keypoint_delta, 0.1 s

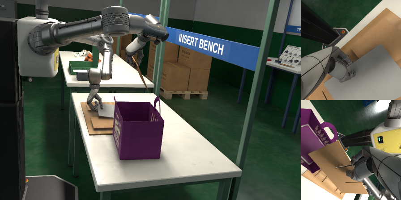R -47 278 1535, 17 82 55, -90 36 -26, 0, tips 17 42 134, 26 58 135, 7 57 135, -11 47 60. L -261 639 1794, 62 77 14, 75 -63 18, 4, tips 17 -42 133, 25 -64 134, 6 -61 135, -11 -44 67. Base. Camera 689, 3 29 96, 99 -10 0

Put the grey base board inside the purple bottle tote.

R500500500t496520492i498493497m499495498r500499500 L500476500495505499502499501t501485495i500504499m500510495r500500497
